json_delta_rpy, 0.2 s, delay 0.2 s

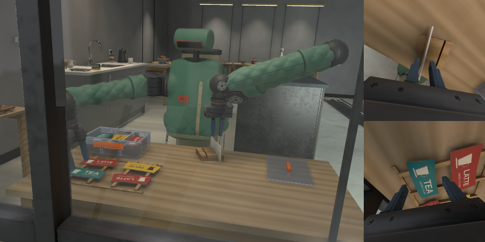R 891 -252 854, 0 26 -97, -100 3 0, 79. L 545 191 906, 0 0 -100, 38 -93 0, 22. Base. Camera 1797 307 1271, -95 -20 -25, -22 97 4

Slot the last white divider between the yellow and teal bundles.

{"left": {"position": {"x": 0.0, "y": -0.2, "z": -11.5}}}
